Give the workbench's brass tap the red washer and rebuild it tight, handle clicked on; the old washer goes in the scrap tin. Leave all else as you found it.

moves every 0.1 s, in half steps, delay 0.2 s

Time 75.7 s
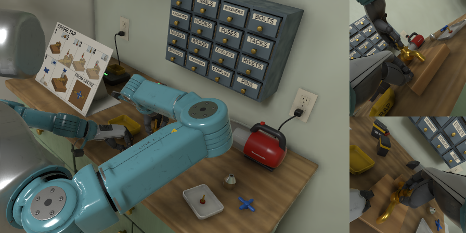C533 R498644448500600500540500592017t516529624i524560625m506562625e528584365 L476666447545588517418548468000t514453622i520447626m504451625e371652465

R504500501500410502500
R506502501500416502500t499515496
R506500503500418502500e509560506
R506500503500414502500e499574526
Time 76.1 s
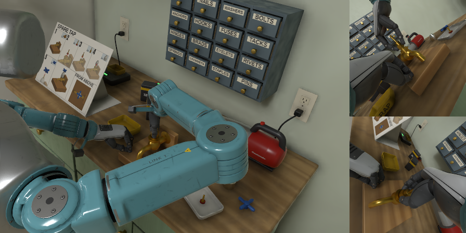C533 R498644448501600500480500598017t516529624i524560625m506562625e533591359 L476666447545588517418548468000t514453622i520447626m504451625e371652465

R506502503500406502500
R506502503500400502500
R506502503500396500500
R505502505500400502500t498512497i499494498m499493497
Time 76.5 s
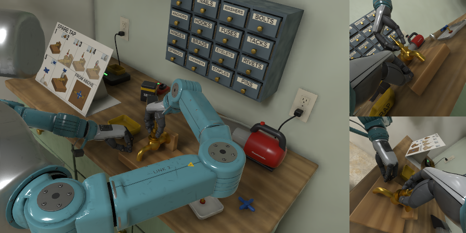C533 R498644448500600500424500566017t516529624i524560625m507562625e530603367 L476666447545588518418548468000t514453622i520447626m504451625e371652465

R503502505498436502500t499504499i500498499m500497499
Rt500499500i500501500m500501500
Rt499499500
Rt499498500i499502500m500502500
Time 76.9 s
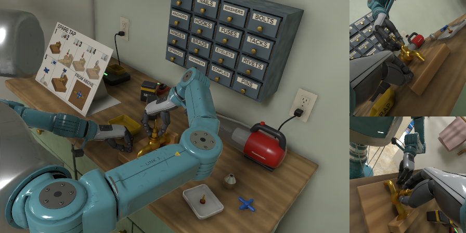C533 R498644448500600500401500514018t517528624i524561625m506562625e522605378 L476666447545588518418548468000t514453622i520447626m504451625e371652465

Rt499497500i499502500m500502500
Rt499495500i500506500m500507500
Rt499495500i500507500m500506500
Rt499498500i500506500
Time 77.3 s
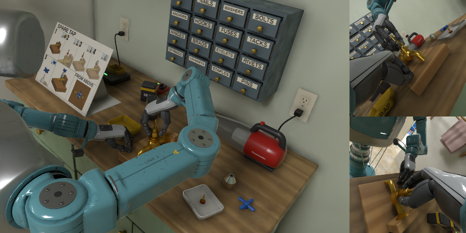C533 R498644448500600500401500514025t516525624i524565625m506566625e522605379 L476666447545588518418548468000t514453622i520447626m504451625e371652465

Rt499501500i500503500m500501500
R502500500500506500500t499499500i500503500m500503500
R502500500500544500500t500497500i500503500m500504500
R502502502500584500500t500497500i500503500e553494426
